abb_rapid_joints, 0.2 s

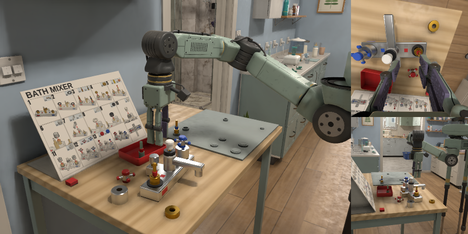R joints 30 113 -81 96 114 -96 74, 686 190 174, 1 0 -100, 8 100 0, 42. Torso joints 601. Base. Camera 366 866 495, 35 -87 -34, -93 -38 0
MoveAbsJ [29.9,113.4,-80.8,96.0,113.9,-95.6,74.1], vmax, fine, tool0;
g_MoveTo 41.7;
Set_torso [601.1];
Set_base [0.0,0.0,0.0];

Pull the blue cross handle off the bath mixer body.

MoveAbsJ [37.6,113.2,-79.0,99.8,114.8,-96.1,70.7], vmax, fine, tool0;
g_MoveTo 76.5;
